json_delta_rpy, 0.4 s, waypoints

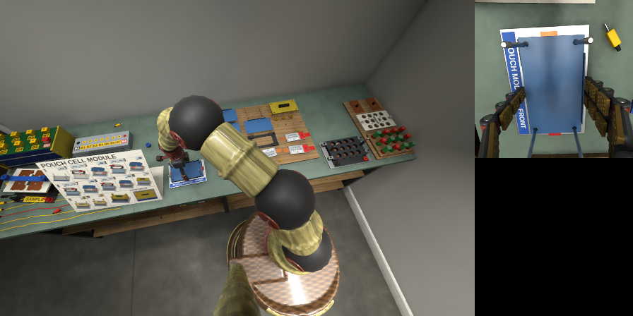R 447 428 34, 0 0 -100, 99 12 0, 93. Camera 40 192 942, 45 -5 -89, -9 -100 0

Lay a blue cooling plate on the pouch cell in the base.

{"arm": {"position": {"x": 0.5, "y": -0.3, "z": -0.2}, "rotation": {"roll": 0.0, "pitch": 0.1, "yaw": 0.0}, "grip": 0.82}}
